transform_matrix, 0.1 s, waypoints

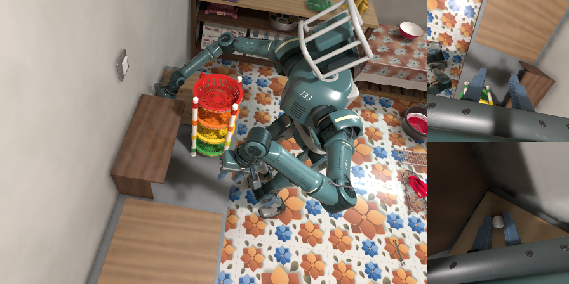R 654 -327 29, 55 19 -81, 33 -94 0, 19. L 503 314 417, 24 -5 -97, 95 -22 24, 40. Base. Camera 713 675 1219, -20 -52 -83, -96 25 8
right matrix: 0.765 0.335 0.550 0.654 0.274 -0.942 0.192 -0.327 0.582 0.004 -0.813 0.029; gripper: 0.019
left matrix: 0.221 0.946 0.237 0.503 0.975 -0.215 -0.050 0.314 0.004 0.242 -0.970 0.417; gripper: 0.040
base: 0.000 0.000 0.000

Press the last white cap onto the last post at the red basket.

right matrix: 0.767 0.334 0.548 0.654 0.280 -0.942 0.183 -0.327 0.578 0.012 -0.816 0.036; gripper: 0.000
left matrix: 0.221 0.947 0.235 0.502 0.975 -0.217 -0.041 0.313 0.012 0.238 -0.971 0.416
